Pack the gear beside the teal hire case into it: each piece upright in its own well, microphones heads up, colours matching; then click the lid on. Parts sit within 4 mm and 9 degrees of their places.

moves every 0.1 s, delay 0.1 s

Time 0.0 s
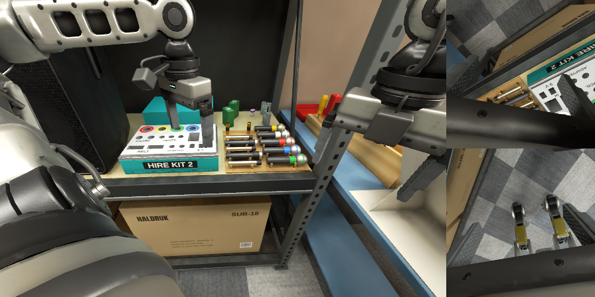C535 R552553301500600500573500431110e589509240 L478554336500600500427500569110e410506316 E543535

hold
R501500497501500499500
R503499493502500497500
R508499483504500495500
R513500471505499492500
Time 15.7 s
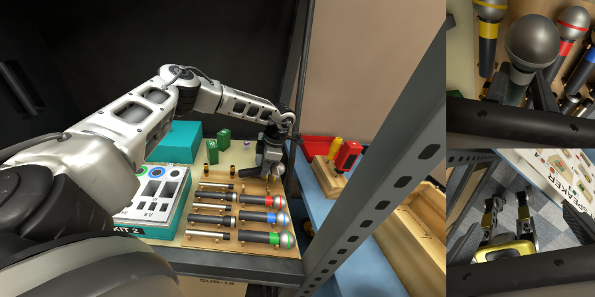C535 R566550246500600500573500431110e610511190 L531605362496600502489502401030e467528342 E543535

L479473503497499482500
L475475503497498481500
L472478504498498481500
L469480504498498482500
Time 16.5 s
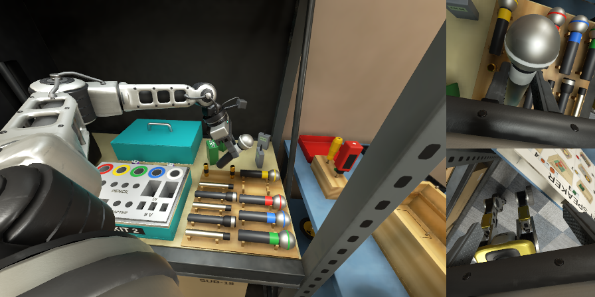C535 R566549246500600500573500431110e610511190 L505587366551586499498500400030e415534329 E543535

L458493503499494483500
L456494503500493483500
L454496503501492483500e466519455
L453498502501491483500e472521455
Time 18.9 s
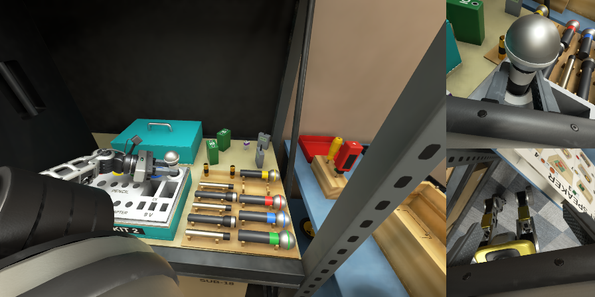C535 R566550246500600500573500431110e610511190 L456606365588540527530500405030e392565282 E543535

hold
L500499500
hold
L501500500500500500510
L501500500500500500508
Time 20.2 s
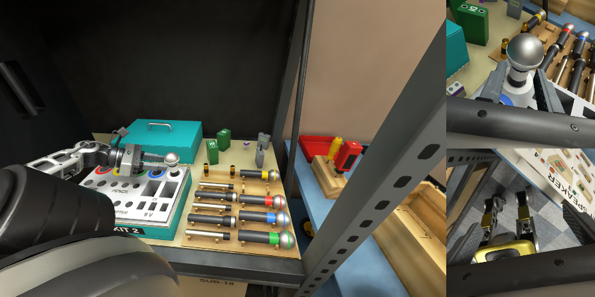C535 R566550246500600500573500431110e610511191 L447594364586543528532499405038e388557278 E543535

L486474526491489510500
L490476531490488511500
L492479532490488510500
L494481533491487510500
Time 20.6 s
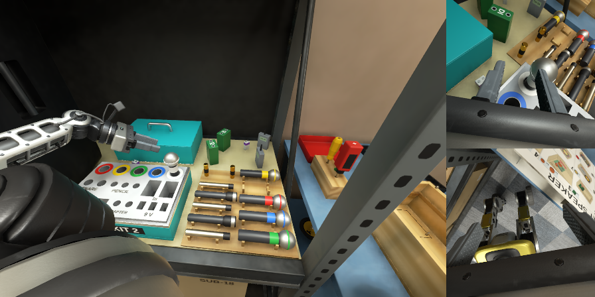C535 R566549246500600500573500431110e610511191 L442584373575557533545492411043e387546284 E543535

L496484533492487510500
L500492532492486510500
L503501529491486509500
L506514520491486509500e511494524
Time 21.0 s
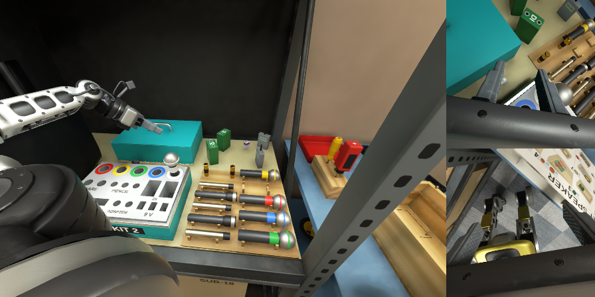C535 R566549246500600500573500431110e610511191 L440578389556574538565489425043e391535301 E543535

L506524511492485509500
L505529503492485508500
L503531497492485508500
L501531494492485508500
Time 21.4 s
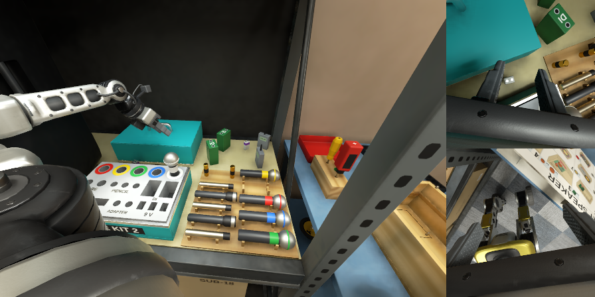C535 R566549246500600500573500431110e610511191 L443588393537585538581490443043e395533307 E543535

L500529492492485508500
L498529491492485508500
L497528491492485507500
L496526491492486506500
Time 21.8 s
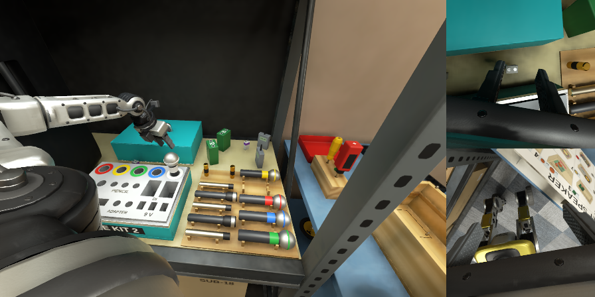C535 R566549246500600500573500431110e610511191 L443600390520592534592494461043e397532311 E543535

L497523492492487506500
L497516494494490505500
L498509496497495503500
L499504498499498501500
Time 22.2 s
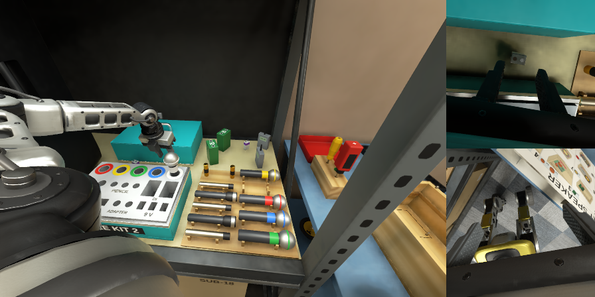C535 R566549246500600500573500431110e610511191 L441610387505596526598500481043e401534315 E543535

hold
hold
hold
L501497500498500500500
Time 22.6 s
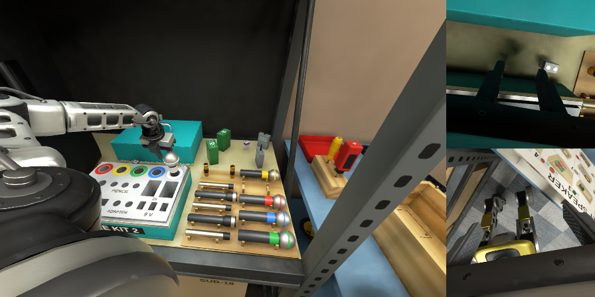C535 R566549246500600500573500431110e610511191 L441611387505597526598500482043e401534316 E543535

L504496500495500501500
L511499500490501502500
L519503501486501503500
L525508501483501503500
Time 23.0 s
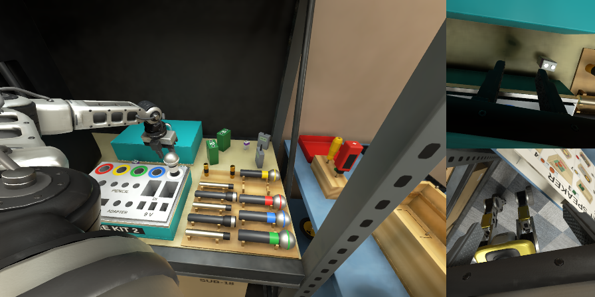C535 R566549246500600500573500431110e610511191 L443610387503598517598500481043e404535319 E543535

L527510501482502503500
L522504503483502504500e539510528
L516496504485501503500
L508492504490501502500
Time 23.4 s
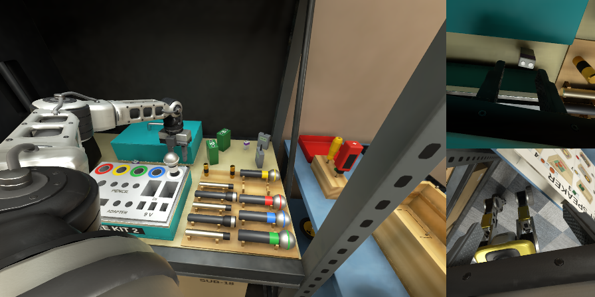C535 R566549246500600500573500431110e610511190 L454613387498599488598500479043e423542334 E543535

L501493502494501502500
L499495502497500501500
hold
hold
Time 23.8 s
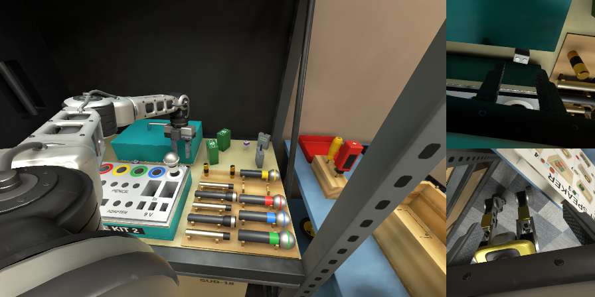C535 R566549246500600500573500431110e610511191 L455610388496598480598500478043e427542336 E543535

hold
L500511497
L500523494500499500500
L499528493
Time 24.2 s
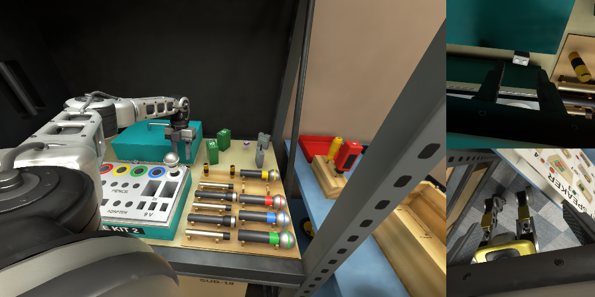C535 R566549246500600500573500431110e610511191 L456613388496598480598500478043e427543336 E543535

L499528494
L499522496
L499513498
L500506499
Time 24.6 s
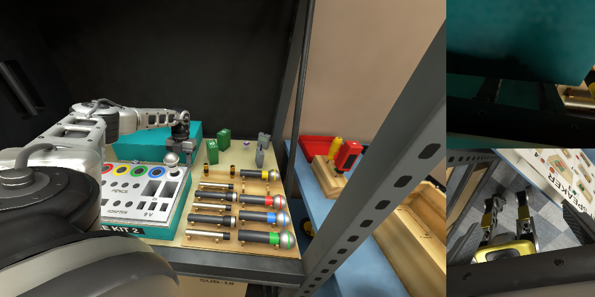C535 R566549246500600500573500431110e610511191 L455625385496598479598500479043e428546335 E543535

hold
hold
L500499500500500500460
L500499500500500500460
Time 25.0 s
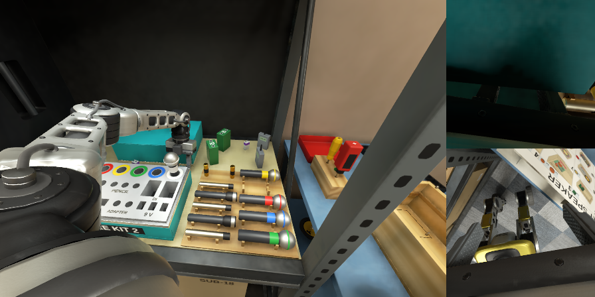C535 R566549246500600500573500431110e610511191 L455625385496598480598500479035e428546336 E543535

L500500500500500500465
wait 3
L500497500
L500491500500501500500
L500478499500505500500
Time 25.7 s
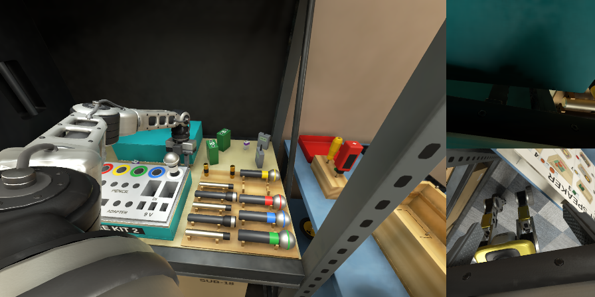C535 R566549246500600500573500431110e610511191 L455625385496598480598500479025e428546335 E543535

L502466499500510500500
L507456497500515500500
L511451494500518500500
L517453489500519501500
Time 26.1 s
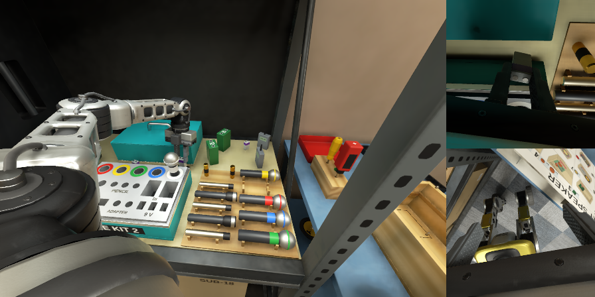C535 R566549246500600500573500431110e610511191 L457608384492598481592500461025e423540334 E543535

L522456485500519501500
L526461479499519500500
L529467474499519500500
L530474468499519500500
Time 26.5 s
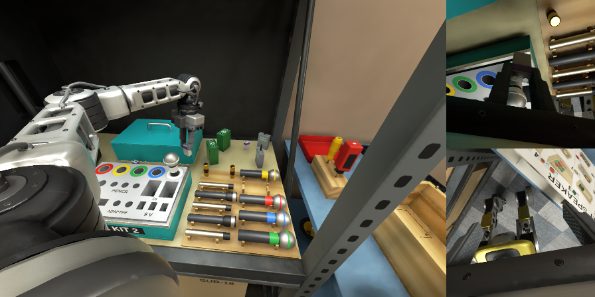C535 R566549246500600500573500431110e610511191 L467589376487598485577501436025e423537334 E543535

L529481462499518500500
L525488457499518500500
L520495454499519500500
L511503451499519500500
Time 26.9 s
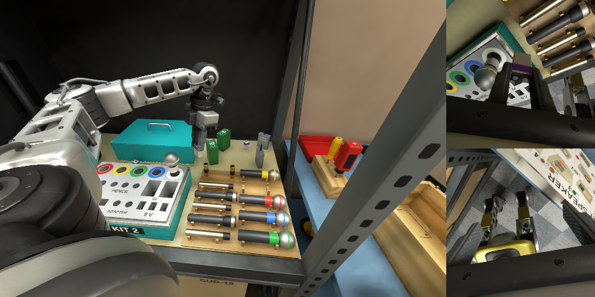C535 R566549246500600500573500431110e610511191 L479581359482598489555501417025e424536334 E543535

L502509450499518500500
L490515453499518500500
L479519458499519500500
L469523466499519500500
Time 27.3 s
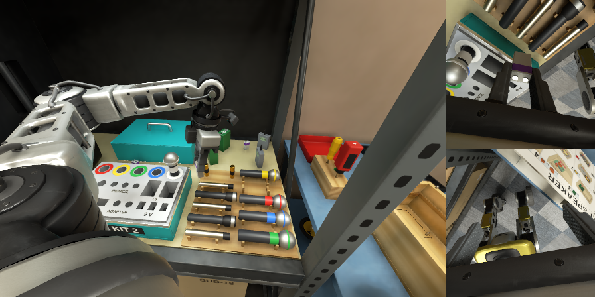C535 R566549246500600500573500431110e610511191 L478586338479598495529501404025e416537330 E543535

L462524475499518500500
L459523485499517500500
L461521492499516500500e466493464
L470516497499512500500e475496471
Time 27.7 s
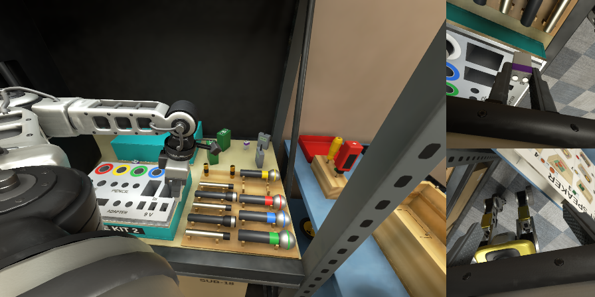C535 R566549246500600500573500431110e610511191 L461596329479598500501501400025e401534315 E543535

L480510500500508500500
L490505501500504500500
hold
hold
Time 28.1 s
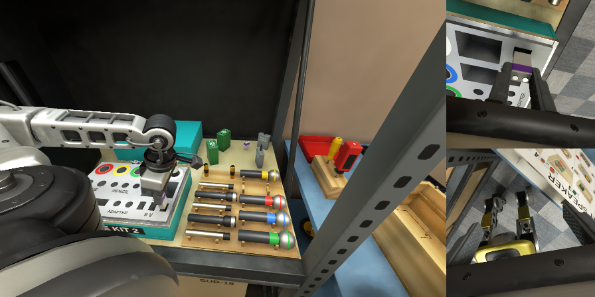C535 R566550246500600500573500431110e610511191 L454600328479598502491500400025e396534309 E543535

hold
L501501500
L501503500
L501505500
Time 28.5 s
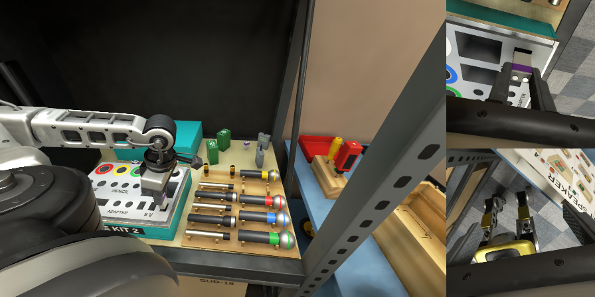C535 R566550246500600500573500431110e610511191 L454601328479598502491500400025e397534310 E543535

L501508500
L500513500
L500516500
L500513500
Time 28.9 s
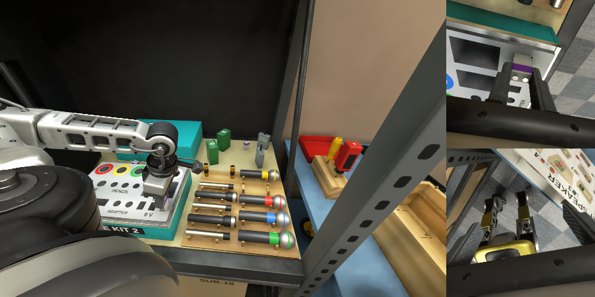C535 R566550246500600500573500431110e610511191 L454606328479598502491500400025e398534311 E543535

L500508500
hold
hold
hold
L500500500500501500510
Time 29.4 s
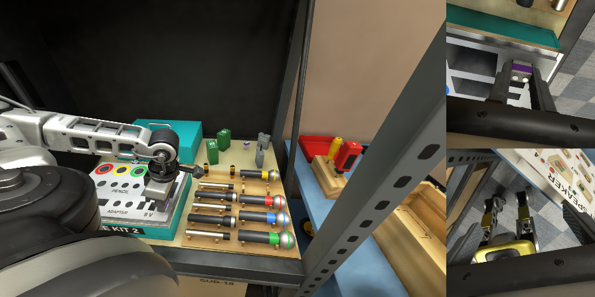C535 R566550246500600500573500431110e610511191 L454608328479598502491500400025e398534312 E543535

L500500500500501500508
L500500500500500500500
hold
L501497500
L501492500
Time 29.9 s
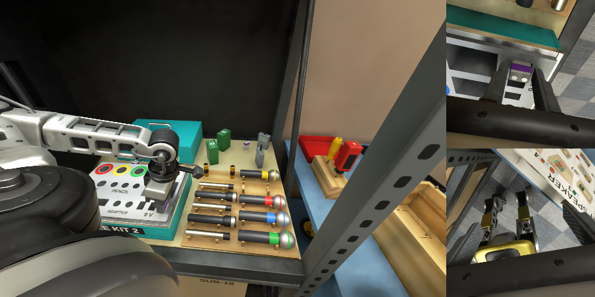C535 R566550246500600500573500431110e610511191 L454608328479598502490500400033e398534312 E543535

L502482500
L503471500
L498471506500497499510
L488481518501491498500
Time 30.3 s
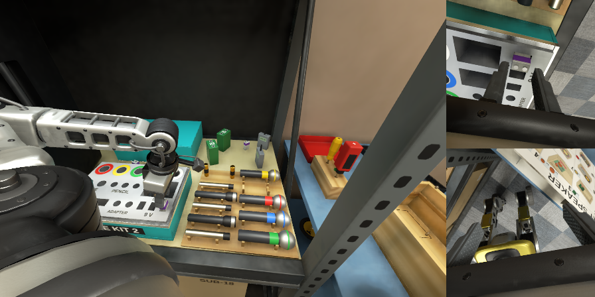C535 R566550246500600500573500431110e610511191 L455600328479598502490500400033e397534311 E543535

L480493531502486497500
L475501540502483497500e494501490
L474505544502482497500e496504495
L476506546503482496500
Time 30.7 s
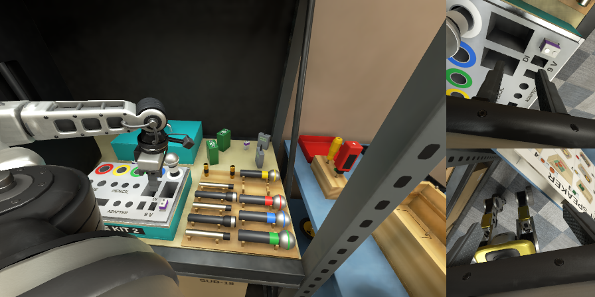C535 R566549246500600500573500431110e610511191 L446596343484599500513502401043e394534305 E543535

L478506546504482496500
L479505546504482496500
L481505546504482495500
L483505546505483495500
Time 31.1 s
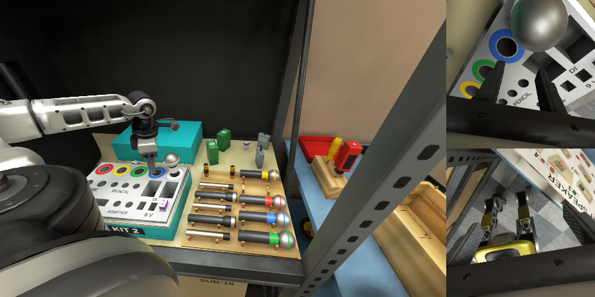C535 R566550246500600500573500431110e610511191 L437598361489599501537505407043e395534307 E543535

L483506545505483495500
L482506543505482495500
L478508539505482495500
L474510533505483495500
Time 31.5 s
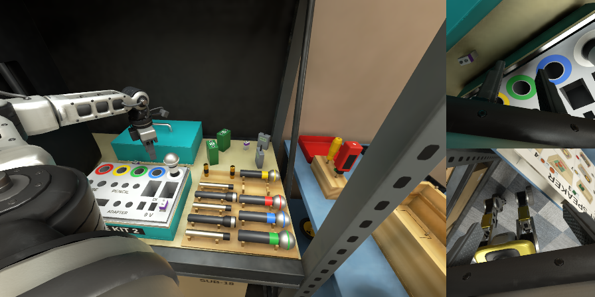C535 R566550246500600500573500431110e610511191 L428601383498600506564506423043e401535315 E543535

L469511525505483494500
L464513516505482494500
L463513508505483494500e494502493
L463513503505484494500e492502491
